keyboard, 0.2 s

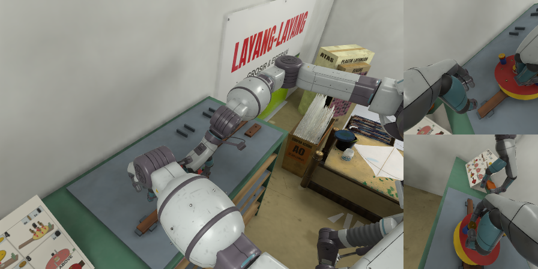R 30 725 628, 0 100 0, -84 0 -54, 7, tips 22 38 133, 28 76 135, 9 55 88. L -135 676 532, 1 100 -1, 64 -1 -77, 34, tips 21 -31 153, 34 -85 154, 9 -86 154. Base. Camera 1677, 4 63 78, 100 -7 0

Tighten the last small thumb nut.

R> z2 thumb -1 -9 2 index -1 9 3 L> x1
